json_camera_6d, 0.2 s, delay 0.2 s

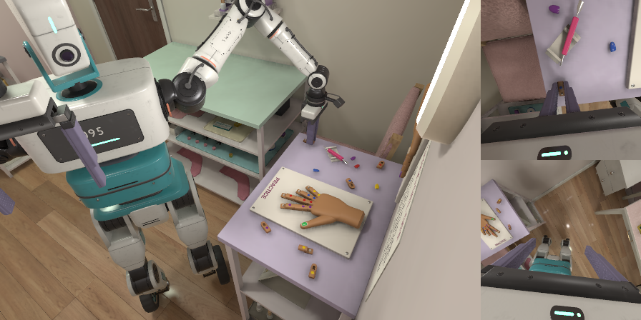R -293 48 447, 9 72 69, -94 28 -18, 128. L 272 -79 1092, 8 72 69, -55 61 -57, 16. Base. Camera 739, -9 -72 -69
{"right": {"position": [-0.293, 0.048, 0.447], "rotation": [0.324, 0.633, -0.703, -0.942, 0.283, -0.179], "gripper": 0.128}, "left": {"position": [0.272, -0.079, 1.092], "rotation": [0.829, 0.333, -0.448, -0.552, 0.609, -0.570], "gripper": 0.016}, "base": [0.000, 0.000, 0.000]}

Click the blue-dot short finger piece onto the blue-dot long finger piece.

{"right": {"position": [-0.293, 0.048, 0.447], "rotation": [0.324, 0.633, -0.703, -0.942, 0.283, -0.179], "gripper": 0.128}, "left": {"position": [0.261, -0.076, 1.061], "rotation": [0.822, 0.341, -0.456, -0.563, 0.605, -0.563], "gripper": 0.000}, "base": [0.000, 0.000, 0.000]}
